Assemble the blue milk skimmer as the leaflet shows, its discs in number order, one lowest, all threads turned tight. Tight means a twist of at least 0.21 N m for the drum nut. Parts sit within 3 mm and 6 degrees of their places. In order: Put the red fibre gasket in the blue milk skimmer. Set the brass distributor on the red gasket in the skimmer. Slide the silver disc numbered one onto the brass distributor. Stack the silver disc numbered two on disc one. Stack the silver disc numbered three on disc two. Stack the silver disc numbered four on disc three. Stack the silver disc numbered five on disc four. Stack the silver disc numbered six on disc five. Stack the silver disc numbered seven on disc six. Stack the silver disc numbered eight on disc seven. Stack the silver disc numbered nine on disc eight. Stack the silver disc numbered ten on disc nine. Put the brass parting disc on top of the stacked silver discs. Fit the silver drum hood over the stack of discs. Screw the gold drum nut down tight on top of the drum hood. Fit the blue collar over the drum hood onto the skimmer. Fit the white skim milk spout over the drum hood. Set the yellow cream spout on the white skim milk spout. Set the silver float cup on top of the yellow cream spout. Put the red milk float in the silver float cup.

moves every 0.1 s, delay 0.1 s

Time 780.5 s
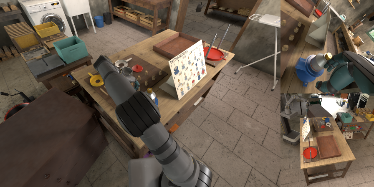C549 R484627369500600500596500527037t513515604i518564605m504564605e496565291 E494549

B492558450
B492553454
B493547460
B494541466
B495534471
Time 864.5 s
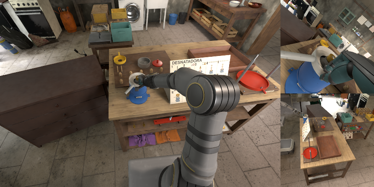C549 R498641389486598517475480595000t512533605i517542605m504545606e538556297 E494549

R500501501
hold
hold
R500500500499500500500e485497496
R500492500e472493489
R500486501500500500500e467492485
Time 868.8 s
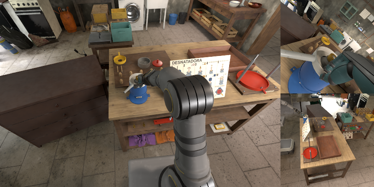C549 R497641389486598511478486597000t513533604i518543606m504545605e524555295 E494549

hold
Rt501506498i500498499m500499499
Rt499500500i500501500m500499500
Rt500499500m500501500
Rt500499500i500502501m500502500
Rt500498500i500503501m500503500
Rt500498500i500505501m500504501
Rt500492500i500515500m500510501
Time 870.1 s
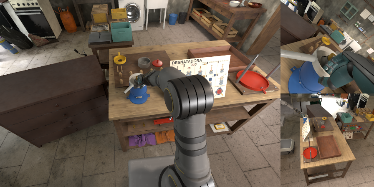C549 R497641389486599511478487597019t513525605i517556607m504557605e524555295 E494549

R501495500
R501487500
R501476500
R501467500
R501465500
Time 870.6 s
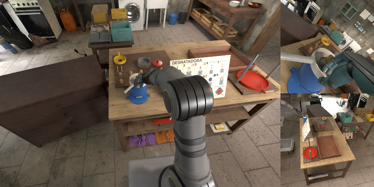C549 R497638389486598511478486597016t513525605i517553606m504554605e523554294 E494549

R501466500
R501474500
hold
hold
R500498501
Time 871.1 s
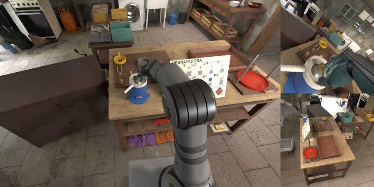C549 R497626389486599511478487597016t513525605i517553606m504554605e521552288 E494549

hold
hold
B500501499
B500505495
B501514487
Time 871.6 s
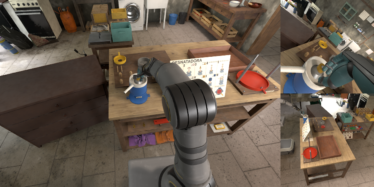C549 R497626389486599511478487597016t513525605i517553606m504554605e521552288 E494549

B502525476
B504535466
B505544457
B506552449
B507560442
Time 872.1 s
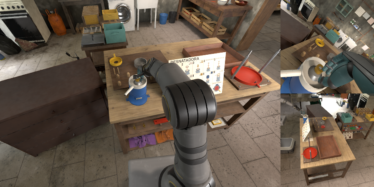C549 R497626389486598511478487597016t513525605i517553606m504554605e520552288 E494549

B508565437
B509570433
B510572430
B510573429
B510572429
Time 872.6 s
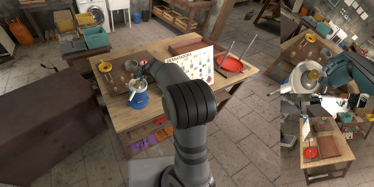C549 R497626389486598511478486597016t513525605i517553606m504554605e521552288 E494549

B510569432
B509565436
B507560441
B506554448
R502499500 B505545456
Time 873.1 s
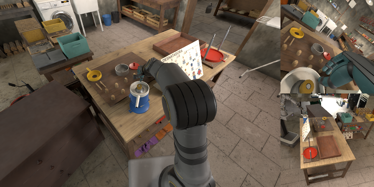C549 R497626389486599511478487597016t513525605i517553606m504554605e521552288 E494549

B504536465
B503526475
B501515485
B500507493
B499508492
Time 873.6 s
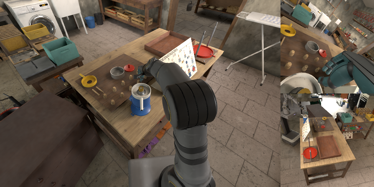C549 R498626389487599511478487597016t513525605i517553606m504554605e522552288 E494549

B499517484
B499529473
B498540464
B498550455
B498557448
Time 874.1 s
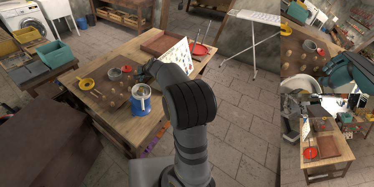C549 R497626389486598511478487597016t513525605i517553606m504554605e520552288 E494549

B499564441
B499568437
B499571434
B499572434
B499571435
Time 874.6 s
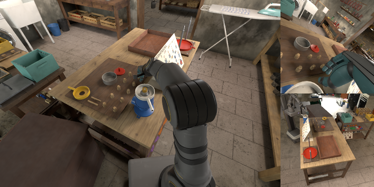C549 R497626389486598511478487597016t513525605i517553606m504554605e521552288 E494549

B498568437
B498564441
B498557447
B499549455
B499540463
